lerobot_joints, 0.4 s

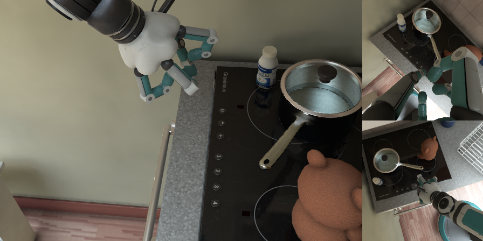R joints 37 20 124 86 -6 47, 508 -363 273, 41 -43 -80, -91 -23 -34, 20, tips 0 0 146, 26 -9 109, 16 22 109, -16 21 108, -25 -8 108. Torso joints 912. Camera -6 -581 779, 60 28 -75, 38 -92 -4
{"j1.pos": 36.6, "j2.pos": 20.4, "j3.pos": 123.8, "j4.pos": 85.8, "j5.pos": -5.7, "j6.pos": 47.3, "grip.pos": 13, "thumb_x.pos": 0.0, "thumb_y.pos": 0.4, "thumb_z.pos": 146.3, "index_x.pos": 25.9, "index_y.pos": -8.6, "index_z.pos": 108.7, "middle_x.pos": 16.2, "middle_y.pos": 21.7, "middle_z.pos": 108.6, "ring_x.pos": -15.9, "ring_y.pos": 21.4, "ring_z.pos": 107.9, "little_x.pos": -25.3, "little_y.pos": -8.0, "little_z.pos": 108.3, "t1.pos": 911.7}

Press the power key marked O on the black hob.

{"j1.pos": 27.3, "j2.pos": 28.6, "j3.pos": 120.3, "j4.pos": 76.1, "j5.pos": -18.6, "j6.pos": 77.6, "grip.pos": 13, "thumb_x.pos": 0.0, "thumb_y.pos": 0.2, "thumb_z.pos": 146.4, "index_x.pos": 25.8, "index_y.pos": -8.3, "index_z.pos": 108.7, "middle_x.pos": 16.2, "middle_y.pos": 21.8, "middle_z.pos": 108.5, "ring_x.pos": -16.0, "ring_y.pos": 21.4, "ring_z.pos": 107.8, "little_x.pos": -25.4, "little_y.pos": -8.0, "little_z.pos": 108.2, "t1.pos": 911.7}
